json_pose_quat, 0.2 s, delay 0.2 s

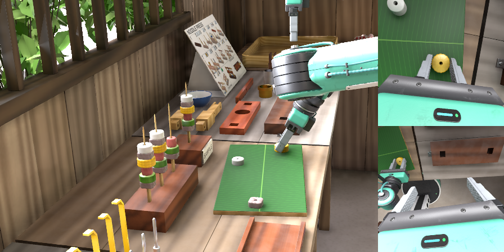R 472 -382 309, 0 0 -100, 0 -100 0, 110. L 506 -170 33, 49 -5 -87, -11 -99 -1, 38. Camera 476 1330 608, 18 -93 -32, -98 -17 -6
{"right": {"position": [0.472, -0.382, 0.309], "rotation": [0.000, 1.000, 0.000, -0.001], "gripper": 0.110}, "left": {"position": [0.506, -0.170, 0.033], "rotation": [0.011, 0.965, -0.056, 0.255], "gripper": 0.038}}

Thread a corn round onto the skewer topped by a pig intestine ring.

{"right": {"position": [0.472, -0.381, 0.310]}, "left": {"position": [0.524, -0.151, 0.088], "rotation": [0.012, 0.965, -0.056, 0.256], "gripper": 0.036}}
